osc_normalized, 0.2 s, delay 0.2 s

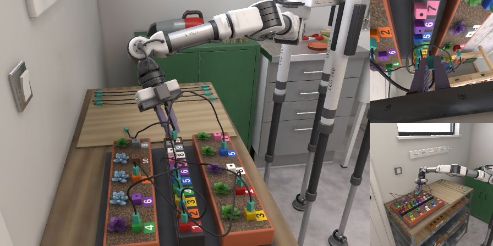R 833 337 173, -16 59 -79, -99 -13 10, 11. Base. Camera 1076 1047 609, -32 -81 -48, -93 37 -1

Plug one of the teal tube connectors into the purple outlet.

[0.008, 0.010, -0.093, 0.026, -0.019, 0.030, 1.00, 0.000, 0.000, 0.000]
